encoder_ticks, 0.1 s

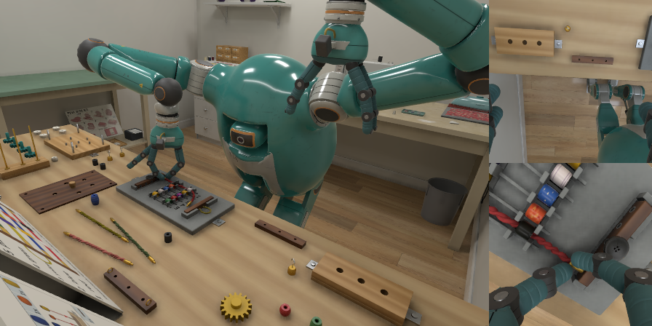R joints 123 65 -87 139 91 -80 151, 356 -119 31, 8 -4 -100, 64 -77 8, 46, tips 0 -7 144, 12 9 145, -12 104 128. L joints 162 103 -89 118 -52 115 -35, 340 321 293, 0 0 -100, 0 -100 0, 126, tips 0 75 145, 12 -74 147, -12 -74 147. Torso joints 355. Base. Camera 851 517 434, -73 -54 -42, -60 80 4
3450,2782,1062,3629,3083,1136,3771,46,0,-7,144,12,9,145,-12,104,128,3889,3225,1035,3389,1460,3356,1649,126,0,75,145,12,-74,147,-12,-74,147,355,0,0,2048

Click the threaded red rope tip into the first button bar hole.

3450,2777,1063,3626,3084,1136,3773,46,0,-7,144,12,9,144,-12,103,128,3890,3225,1035,3389,1460,3356,1649,126,0,75,145,12,-74,147,-12,-74,147,355,0,0,2048
